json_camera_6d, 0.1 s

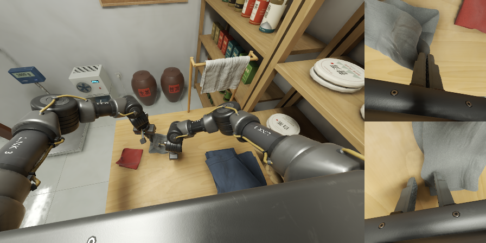R -54 196 835, -7 40 91, -2 -92 40, 30. L -200 91 811, 3 51 86, -100 -5 7, 2. Base. Head -9 54. Camera 1624, 0 -58 -81
{"right": {"position": [-0.054, 0.196, 0.835], "rotation": [-0.997, -0.015, -0.073, -0.015, -0.916, 0.400], "gripper": 0.030}, "left": {"position": [-0.200, 0.091, 0.811], "rotation": [-0.073, 0.862, -0.502, -0.997, -0.046, 0.067], "gripper": 0.002}, "base": [0.000, 0.000, 0.000], "head": [-0.149, 0.949]}

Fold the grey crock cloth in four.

{"right": {"position": [-0.054, 0.202, 0.844], "rotation": [-0.997, -0.018, -0.075, -0.014, -0.917, 0.400], "gripper": 0.030}, "left": {"position": [-0.200, 0.092, 0.811], "rotation": [-0.073, 0.862, -0.502, -0.997, -0.046, 0.067], "gripper": 0.005}, "base": [0.000, 0.000, 0.000], "head": [-0.151, 0.949]}
